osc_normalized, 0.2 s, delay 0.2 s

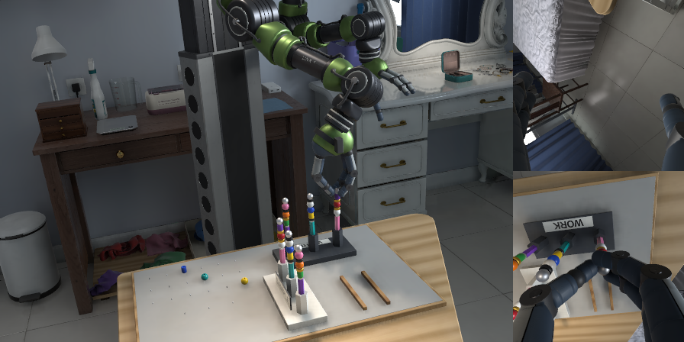R 625 -190 169, 0 0 -100, 40 92 0, 0, tips 0 -9 145, 12 2 143, -12 11 148. L 438 225 246, 66 0 -76, -75 6 -65, 126, tips 0 75 145, 12 -74 147, -12 -74 147. Base. Camera 1452 -957 670, -77 52 -37, 59 81 -9

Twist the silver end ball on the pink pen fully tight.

[-0.002, -0.001, -0.002, 0.000, 0.000, -0.006, 0.82, 0.000, -0.036, 0.000, 0.000, 0.048, 0.004, 0.000, 0.036, -0.002, 0.000, 0.000, 0.000, 0.000, 0.000, 0.000, -1.00, 0.000, 0.000, 0.000, 0.000, 0.000, 0.000, 0.000, 0.000, 0.000, 0.000, 0.000, 0.000]
